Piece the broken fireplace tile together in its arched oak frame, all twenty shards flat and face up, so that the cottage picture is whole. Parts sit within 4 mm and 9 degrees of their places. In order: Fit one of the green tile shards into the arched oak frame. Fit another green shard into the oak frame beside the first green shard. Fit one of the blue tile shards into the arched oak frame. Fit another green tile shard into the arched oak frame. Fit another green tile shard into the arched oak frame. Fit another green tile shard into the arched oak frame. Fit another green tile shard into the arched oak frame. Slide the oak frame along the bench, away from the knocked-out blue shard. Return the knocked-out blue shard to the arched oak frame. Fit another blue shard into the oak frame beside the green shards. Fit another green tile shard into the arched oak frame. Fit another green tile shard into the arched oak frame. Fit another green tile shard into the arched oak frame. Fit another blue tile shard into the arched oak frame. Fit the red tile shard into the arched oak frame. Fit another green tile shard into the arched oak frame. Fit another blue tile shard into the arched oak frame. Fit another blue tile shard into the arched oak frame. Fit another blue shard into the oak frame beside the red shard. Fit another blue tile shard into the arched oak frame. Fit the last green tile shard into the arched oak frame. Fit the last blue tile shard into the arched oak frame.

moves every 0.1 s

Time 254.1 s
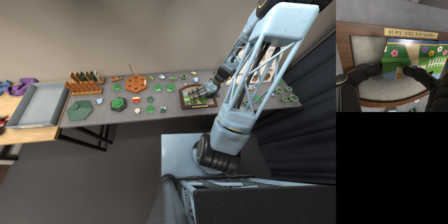C563 R573693384476597495404476489048t500463658i530624657m500534660r470621660e570523339 E498563

R500493500
R500488500
R500485500
R500485500
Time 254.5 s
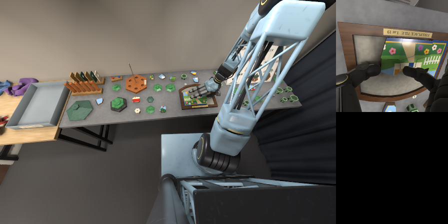C563 R573688384476597495404476489048t500463658i530625657m500534660r470622659e569520336 E498563

R499487500
R496492502500501499500
R490497505500502498500
R475500513499503495500e484499503
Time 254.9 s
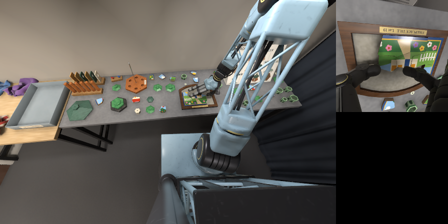C563 R570685385478597496403478491048t500463658i530625657m500534660r470622659e566518333 E498563

R461499520498505493500e481500505
R450499526498506492500e478502507
R446498528498506492500e477504509
R443499530498506493500e477507512
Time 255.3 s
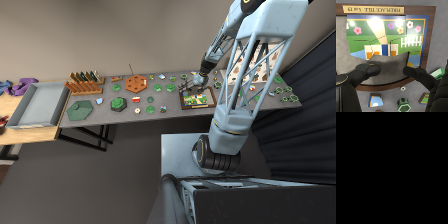C563 R550685396489599494401489499048t500463658i530625657m500534660r470622659e557519336 E498563

R441499530498506493500e478510516
R440499531498507492500e479513519
R440498532498507492500e481516522
R440498532498507492500e474519523
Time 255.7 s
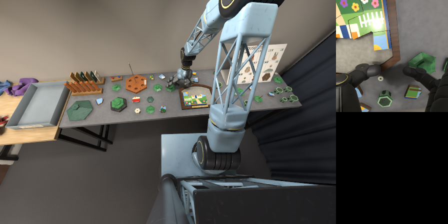C563 R526684408499600491400500509048t500463658i530625657m500534660r470622659e548524344 E498563

R441499531497507493500
R440499531497506493500
R440499532497506492500
R443499531497506492500
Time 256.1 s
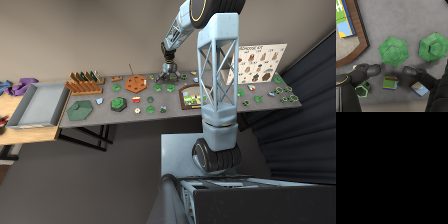C563 R501684421509599486402511518048t500463658i530625657m500534660r470622659e532534353 E498563

R447499527497506493500
R462500520498505495500
R477500512499503497500
R491500505499502498500
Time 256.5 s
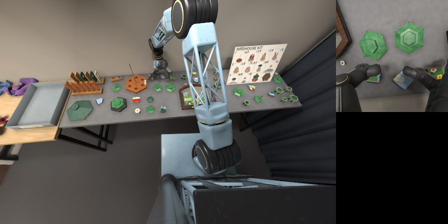C563 R487684428515597482405519524048t500463658i530625657m500534660r470622659e519545359 E498563

hold
R500500500
hold
hold
R500504500
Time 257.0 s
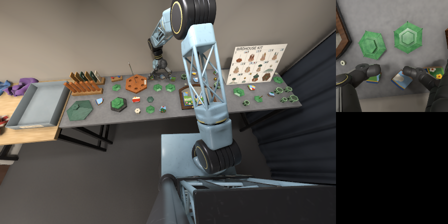C563 R487684428515597481405519524048t500463658i530625657m500534660r470622659e518545360 E498563

R499511499
R499516499
R500516499
R500512500
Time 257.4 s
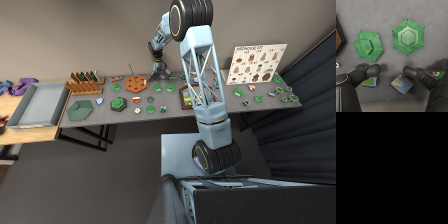C563 R487689428515597482405519524048t500463658i530625657m500534660r470623658e517548362 E498563

R500509500r500502498
R503508498500500500500r500502498
R507506496
R512505493r500502498
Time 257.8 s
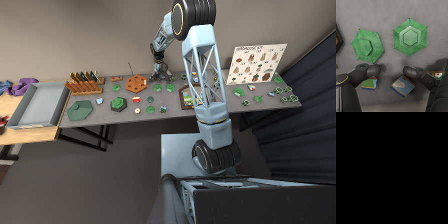C563 R488691428512598483404516525048t500463658i530625657m500534660r470627655e519547362 E498563

R516503490r500498501
R517502490r500498501
R515502491
R510500494r500497502
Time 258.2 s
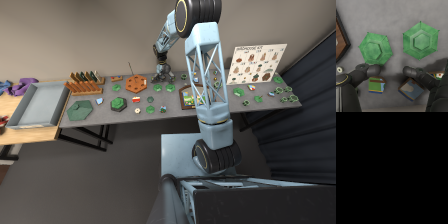C563 R494691424512598483404516525048t500463658i530625657m500534660r470627654e522545360 E498563

R506497496r500496503
R503492499r500496503
R501488500r500496502
R501484500r500497501
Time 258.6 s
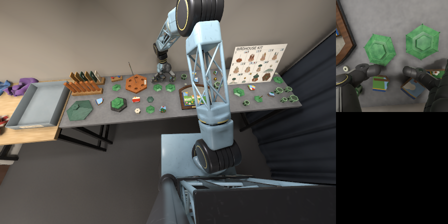C563 R495687424514597482405518524048t500463658i530625657m500534660r470618663e522543359 E498563

R500482500r500502497
R500486500r500504496
Rr500506495
R500499500
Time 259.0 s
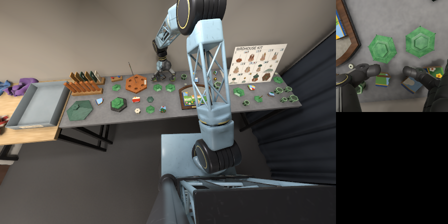C563 R495683424514597482405519524048t500463658i530625657m500534660r470617664e522540357 E498563

Rr500505496
Rr500507493
R499500499500503500500m500499499
R497500499500507500500t500503499i500497502m500494498r500503497
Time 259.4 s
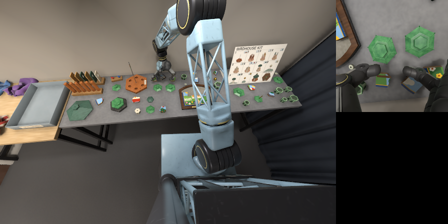C563 R495683423514597481406519527047t500463658i530625657m500534660r470620661e522540357 E498563

R492501497500517502500t500501499i500499500m500499500r500505496
R486502495500530503500t500503499i500499501m500496499r500505496
R480502494500540504500t500501500i500502498m500502501
R476502495500545504500r500503497
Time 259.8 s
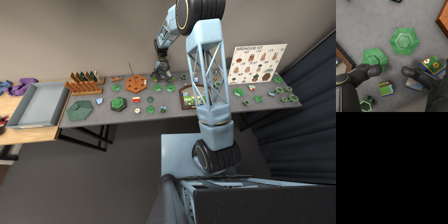C563 R488684422501598478426515565043t500465658i530624658m500531659r470623658e522540357 E498563

R475503496501546505500t500499500i500501499
R477503499502546505500
R479503502503546504500
R481503505504546504500
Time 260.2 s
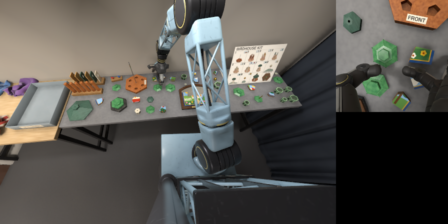C563 R478685422484598486481510598045t500465658i530625657m500533660r470624657e520538354 E498563

R482503507504546503500e486490485
R485502510504546502500e480492484
R485503513505546502500e474494483
R487503516506546501500e469497483
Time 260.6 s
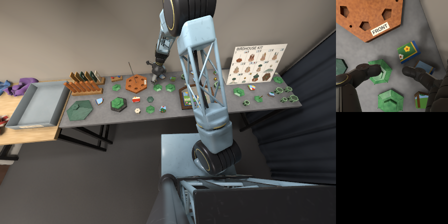C563 R471686427477597505545505589045t500464658i530625657m500533660r470624657e512535348 E498563

R489503518505543500500
R490502519505539499500
R492503519505536498500
R493502518504535497500
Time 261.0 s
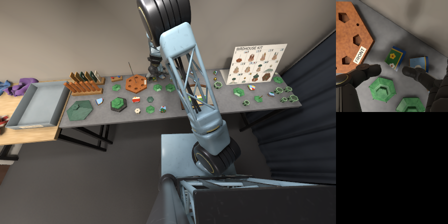C563 R468688435486597521586501551045t500464658i530625657m500533660r470624657e496537342 E498563

R495502519504534497500
R496501516503528497500
R498501510503519498500
R499500506502510498500
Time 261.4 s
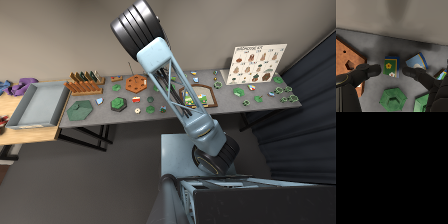C563 R467688440497596527598498518045t500464658i530625657m500533660r470624657e479545335 E498563

R500501502501504499500
hold
hold
R501500500
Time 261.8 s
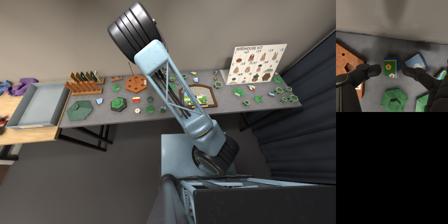C563 R467688441498596528599497516045t500464658i530625657m500533660r470624657e477546334 E498563

R501506501
R501513502
R501517501
R501515500
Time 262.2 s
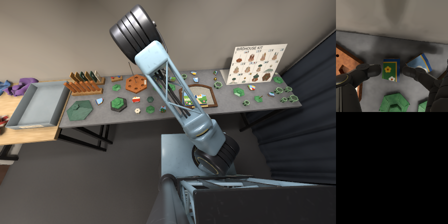C563 R467693441498596527599497516045t500464658i530625657m500533660r470624657e476549336 E498563

R501511500
R500507500
hold
hold
R500500500m500499500
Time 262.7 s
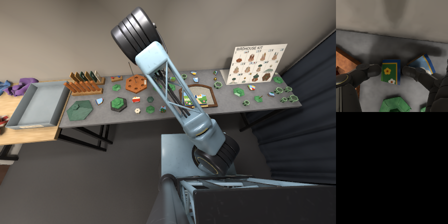C563 R467696441498596528599497516045t500464658i530625657m500533660r470624657e476550338 E498563

Rt500504500m500495500
Rt500507500m500492500
Rt500510500m500489500
Rt500510500m500495500
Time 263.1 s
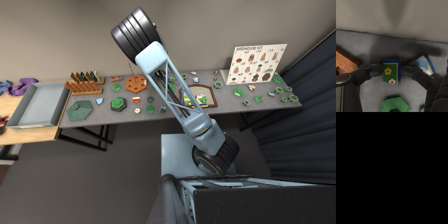C563 R467696441498596528599497516035t500469659i530625657m500527661r470624657e476550338 E498563

Rt500500499m500498499
Rt500501498i500496503m500494497r500497503
Rt500502498i500493506m500492496r500493506
Rt500503498i500492506r500493506
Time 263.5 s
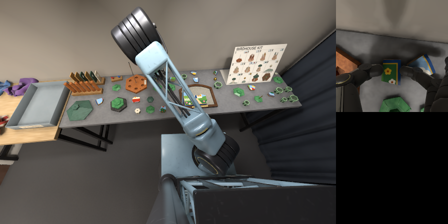C563 R467696441498596528599497516035t500469658i530620661m500527660r470622660e476550338 E498563

R500498500t500504498i500492506m500492497r500492506
R499495500i500492506
R500491500i500492505r500492506
R501488500i500492505r500492505
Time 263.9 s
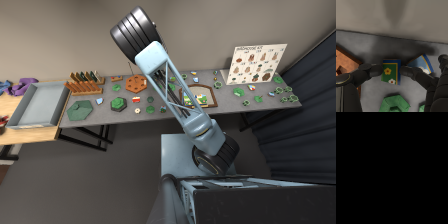C563 R467694441498596528599497517035t500469658i530610667m500527660r470613666e476550337 E498563

R501486500i500492505r500492505
R500486500i500493504r500492505
R500491500i500493504r500492505
Ri500493504r500492505
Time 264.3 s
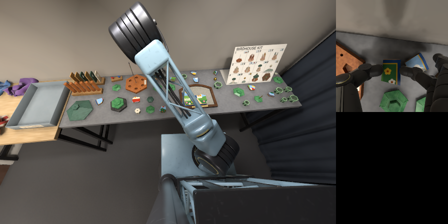C563 R467689441498596528599497517035t500469658i530602672m500527660r470603672e477547335 E498563

Ri500494503r500492504
Ri500494503
R501498499
R504495498500502500500r500497501
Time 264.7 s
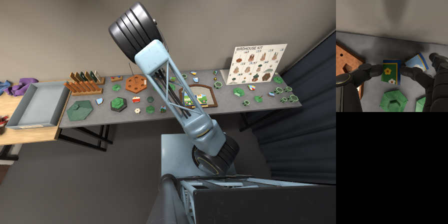C563 R467689441498596528599497516035t500469658i530595676m500527660r470597675e477547335 E498563

R509492495500505500500
R522490487500511500500
R536490479500517500500
R549490472500521500500
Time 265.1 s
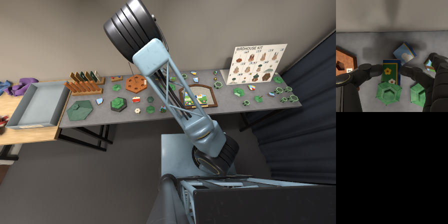C563 R478685435503596528600498498035t500469658i530595676m500527660r470595676e477543331 E498563

R557491468499523499500
R560492466499523499500
R560493466500523499500
R561494466500523499500
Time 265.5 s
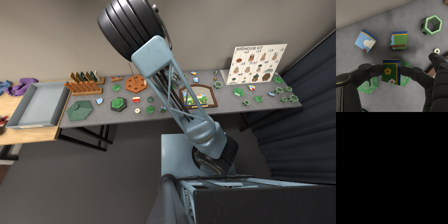C563 R502682421511596526594498467035t500469658i530595676m500527660r470595676e479535323 E498563

R561495466499524499500
R560496466499524500500e502494492
R560497466499523500500
R561499466499523499500
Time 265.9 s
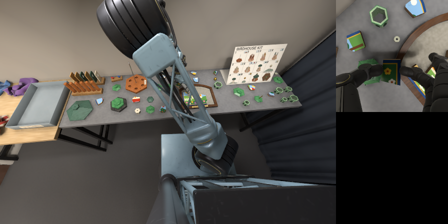C563 R527681407518596520578499438035t500468658i530595676m500527660r470595676e482531320 E498563

R561500466499524499500
R561502466499524499500
R561502466500523499500
R561504466500523499500
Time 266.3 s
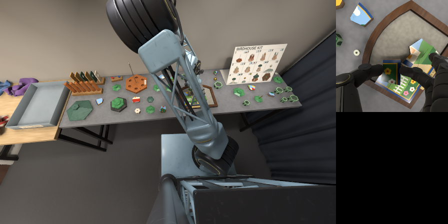C563 R552682393523596514554499416035t500469658i530595676m500527660r470595676e487530323 E498563

R560504466499523500500
R561505467499524500500
R560506468499523499500
R554508470500522499500
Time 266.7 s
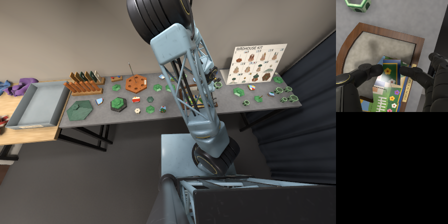C563 R577684380526596505523499403035t500469658i530595676m500527660r470595676e495530332 E498563

R545508474500520499500
R530508483499515499500
R516508491499509499500
R505505497
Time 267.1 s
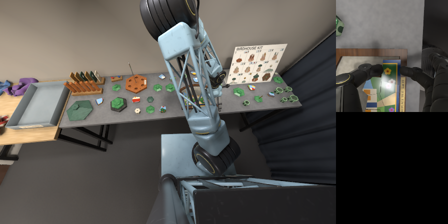C563 R588688373527596499505498400035t500469658i530595676m500527660r470595676e500534340 E498563

R502502499
hold
hold
hold
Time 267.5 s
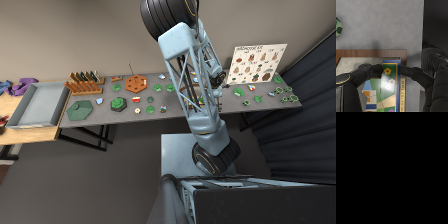C563 R588688373527596499505498400035t500468658i530595676m500527660r470595676e500535341 E498563

R500503500500500501500
R500506501500500502500
R500507501i500501500m500494498r500501500
R500506500r500502499
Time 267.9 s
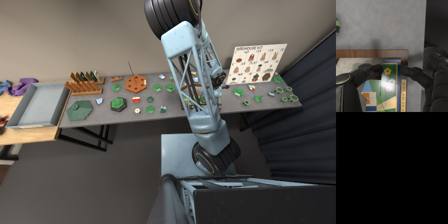C563 R587690374526597499505498400035t500469658i530595676m500527660r470595676e502535342 E498563

R499505500i500502499r500502499
R501504500i500502499r500502499
R500505500
R500507499
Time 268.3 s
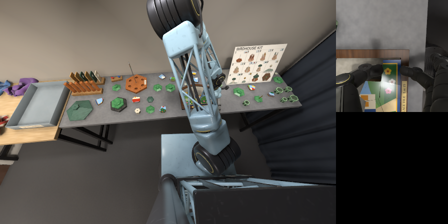C563 R588692374526597499505498400035t500469658i530597675m500527661r470597675e503536344 E498563

R500506499i500502499r500502499
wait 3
Rt500502499m500497499
Rt500500501i500499500m500499500r500499500
Rt500499500m500501500
hold
Rt500498500i500501500m500502500r500501500
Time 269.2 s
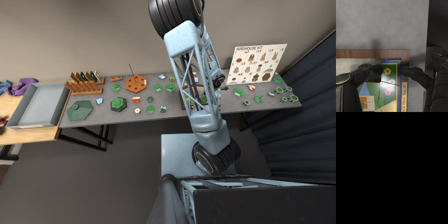C563 R588693373526597499505498400037t500468658i530598674m500528660r470598674e504536345 E498563

Rt500498500i500501500m500502500r500501500
Ri500504499m500503500r500504499
Ri500514492r500514492
Rt500500499i500516490r500516490
Rt500501500i500516489r500516489
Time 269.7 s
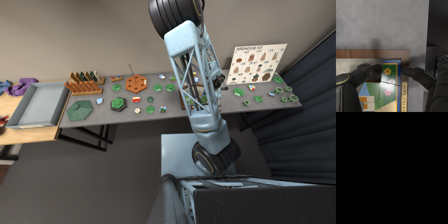C563 R588693373526597499505498400041t500467658i530612667m500531660r470612667e505536345 E498563

R500498500i500513490r500513490
R500496500i500509493r500510493
R500493500i500506495r500506495
R500490500
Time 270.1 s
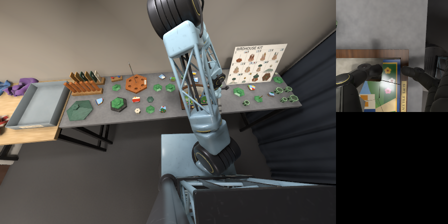C563 R588691373526597499505498400040t500467658i530623658m500531660r470623658e504535344 E498563

R500488500
R500489500r500501499
R499493501500499500500t500497500m500503500
R495497504499497501500t500495501m500505501
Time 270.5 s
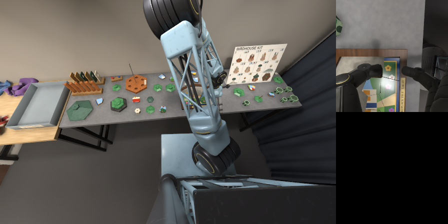C563 R587688374525597500506498400043t500466658i530624657m500532660r470624657e502533341 E498563

R485499513499493501500
R472501525498488501500t500497501
R459501535497484501500
R450502542497482501500
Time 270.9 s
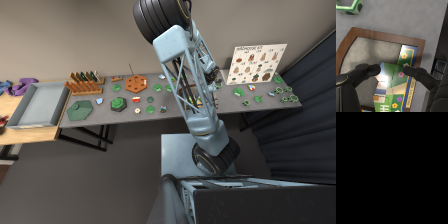C563 R575688385524597501524495403049t500463659i530624657m500535661r470624657e496535339 E498563

R446501546497481501500
R445502547497481501500
R445501548497481502500
R445502548497481502500
